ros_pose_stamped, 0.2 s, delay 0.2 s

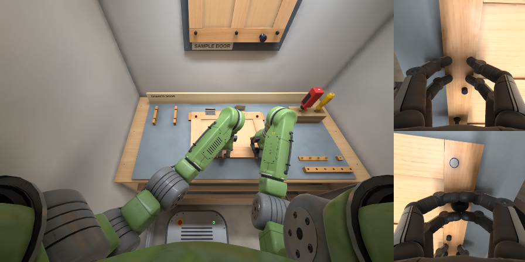R 424 -298 51, 0 0 -100, -99 -13 0, 0, tips 19 -6 129, 18 6 130, -18 9 129, -18 -4 129. L 426 -124 45, 0 0 -100, 100 0 0, 23, tips 19 19 146, 18 -20 146, -18 -20 146, -18 19 146. Base. Head 0 56. Camera 102 -1 705, 56 0 -83, 0 -100 0
right_pose: {position: {x: 0.4238, y: -0.2982, z: 0.0508}, orientation: {x: -0.752, y: 0.659, z: -0.002, w: 0.001}}
right_gripper: {position: 0.0000}
right_thumb: {thumb_x: 0.0185, thumb_y: -0.0058, thumb_z: 0.1289}
right_index: {index_x: 0.0184, index_y: 0.0058, index_z: 0.1295}
right_middle: {middle_x: -0.0184, middle_y: 0.0095, middle_z: 0.1289}
right_ring: {ring_x: -0.0184, ring_y: -0.0036, ring_z: 0.1292}
left_pose: {position: {x: 0.4259, y: -0.1242, z: 0.0455}, orientation: {x: 0.708, y: 0.706, z: 0.000, w: 0.002}}
left_gripper: {position: 0.0231}
left_thumb: {thumb_x: 0.0185, thumb_y: 0.0192, thumb_z: 0.1464}
left_index: {index_x: 0.0184, index_y: -0.0200, index_z: 0.1463}
left_middle: {middle_x: -0.0184, middle_y: -0.0199, middle_z: 0.1464}
left_ring: {ring_x: -0.0184, ring_y: 0.0193, ring_z: 0.1465}
base: {forward: 0.0000, left: 0.0000, turn_left: 0.000}
head: {pan: -0.002, tilt: 0.978}

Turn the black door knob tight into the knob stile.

right_pose: {position: {x: 0.4237, y: -0.2981, z: 0.0480}, orientation: {x: -0.389, y: 0.921, z: 0.000, w: -0.001}}
right_thumb: {thumb_x: 0.0184, thumb_y: -0.0013, thumb_z: 0.1263}
right_index: {index_x: 0.0184, index_y: -0.0041, index_z: 0.1238}
right_middle: {middle_x: -0.0184, middle_y: 0.0015, middle_z: 0.1243}
right_ring: {ring_x: -0.0184, ring_y: 0.0053, ring_z: 0.1243}
left_pose: {position: {x: 0.4257, y: -0.1234, z: 0.0409}, orientation: {x: 0.709, y: 0.706, z: 0.000, w: 0.000}}
left_gripper: {position: 0.0235}
left_thumb: {thumb_x: 0.0185, thumb_y: 0.0193, thumb_z: 0.1467}
left_index: {index_x: 0.0184, index_y: -0.0206, index_z: 0.1467}
left_middle: {middle_x: -0.0184, middle_y: -0.0196, middle_z: 0.1476}
left_ring: {ring_x: -0.0184, ring_y: 0.0195, ring_z: 0.1473}
